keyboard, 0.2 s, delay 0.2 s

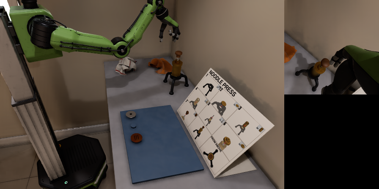R 148 358 1045, -6 100 -4, 94 7 34, 65, tips 15 7 124, 24 86 126, 6 87 126, -10 40 66. Base. Camera 701, 0 58 81, 100 0 0

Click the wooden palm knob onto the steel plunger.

esc
